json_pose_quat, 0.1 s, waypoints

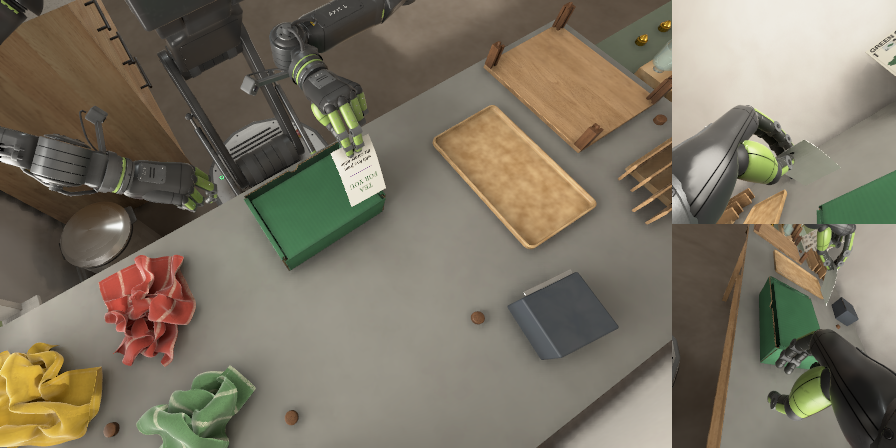R 402 -230 125, 3 8 -100, 43 90 8, 31, tips 15 23 124, 24 70 125, 6 70 125, -10 40 66, -21 39 59. L 536 46 211, 74 1 -67, -67 0 -74, 0, tips 15 -42 123, 23 -54 124, 6 -54 124, -10 -43 56, -22 -42 51. Base. Camera 847 -152 741, -36 17 -92, 55 83 -6
{"right": {"position": [0.402, -0.230, 0.125], "rotation": [0.006, 0.221, 0.974, 0.041], "gripper": 0.031, "thumb": [0.015, 0.023, 0.124], "index": [0.024, 0.070, 0.125], "middle": [0.006, 0.070, 0.125], "ring": [-0.010, 0.040, 0.066], "little": [-0.021, 0.039, 0.059]}, "left": {"position": [0.536, 0.046, 0.211], "rotation": [0.291, -0.646, 0.645, -0.286], "gripper": 0.000, "thumb": [0.015, -0.042, 0.123], "index": [0.023, -0.054, 0.124], "middle": [0.006, -0.054, 0.124], "ring": [-0.010, -0.043, 0.056], "little": [-0.022, -0.042, 0.051]}, "base": [0.000, 0.000, 0.000]}

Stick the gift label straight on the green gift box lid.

{"right": {"position": [0.427, -0.210, 0.124], "rotation": [0.005, 0.224, 0.974, 0.040], "gripper": 0.037, "thumb": [0.015, 0.020, 0.124], "index": [0.024, 0.073, 0.125], "middle": [0.006, 0.073, 0.125]}, "left": {"position": [0.534, 0.024, 0.201], "rotation": [0.293, -0.648, 0.644, -0.283], "gripper": 0.001, "thumb": [0.016, -0.047, 0.121], "index": [0.022, -0.050, 0.123], "middle": [0.006, -0.053, 0.123], "ring": [-0.011, -0.043, 0.056]}}
